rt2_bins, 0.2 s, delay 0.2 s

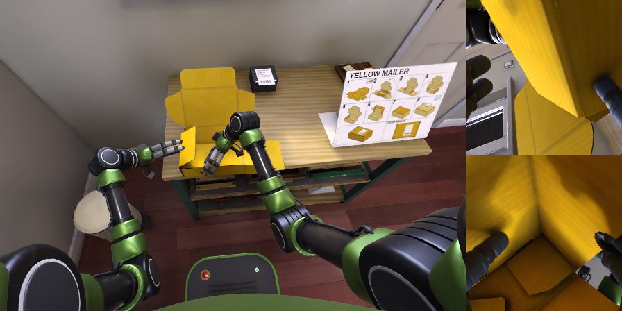R 491 60 42, -46 63 -62, -81 -1 59, 68, tips 0 -42 145, 12 43 147, -12 43 147. L 538 155 105, 29 -95 -12, 40 23 -89, 94, tips 0 56 146, 12 -55 147, -12 -55 147. Base. Head -5 59. Camera 96 -6 760, 51 -5 -86, -9 -100 0

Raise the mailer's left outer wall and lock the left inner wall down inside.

0 128 128 128 128 128 128 54 128 128 127 128 128 128 128 128 128 130 127 124 147 112 110 62 128 128 128 128 128 128 128 128 128 128 128 128 128 128
